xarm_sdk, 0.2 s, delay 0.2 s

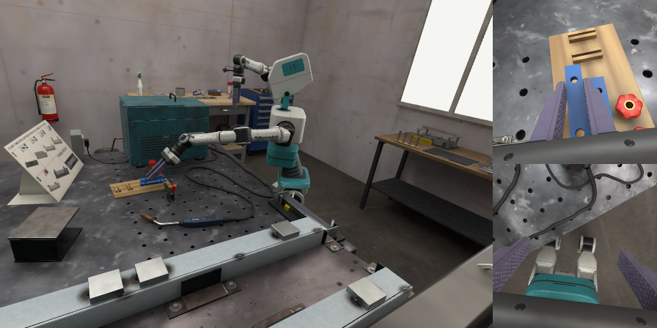R 373 -4 382, 0 0 -100, 0 -100 0, 128. L 705 542 68, 58 45 -68, 60 -80 -1, 25. Base. Camera 135 1748 719, 7 -92 -39, -99 -12 10
right.set_servo_cartesian([373.1, -4.4, 382.5, -179.9, 0.0, 0.0])
right.set_gripper_position(850)
left.set_servo_cartesian([705.0, 542.4, 67.7, -178.8, -47.2, 36.3])
left.set_gripper_position(163)
base.move(0.0, 0.0, 0.0)

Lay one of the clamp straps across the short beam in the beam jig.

right.set_servo_cartesian([372.5, -4.5, 382.7, -179.9, 0.0, 0.0])
left.set_servo_cartesian([652.9, 457.0, 104.8, -179.4, -44.2, 16.5])
left.set_gripper_position(66)
